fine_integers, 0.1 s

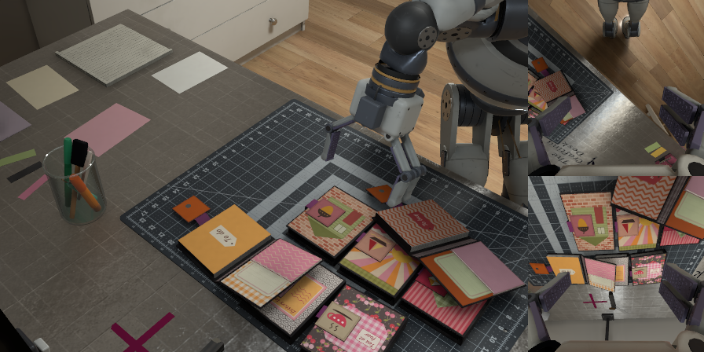R 392 -435 171, 21 -23 -95, 75 67 0, 120. L 279 -37 308, 0 0 -100, 0 100 0, 120. Camera 1029 -601 779, -73 3 -68, 5 100 -1
39226,-43545,17053,11661,25993,-1789,12000,27911,-3748,30791,-27,31404,-17,12000

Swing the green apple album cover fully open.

done
